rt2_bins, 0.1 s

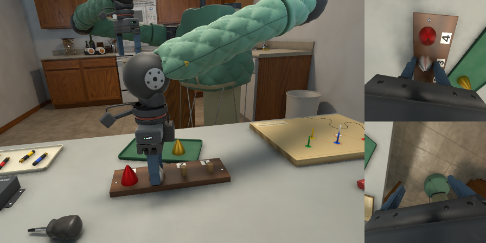R 634 98 1061, 0 0 -100, 0 -100 0, 110. L 895 559 831, 0 0 -100, -71 -70 0, 45. Camera 1148 907 1102, -66 -67 -35, -70 71 -5

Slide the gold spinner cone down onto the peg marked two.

0 128 128 128 128 128 128 0 126 127 141 128 128 128 152
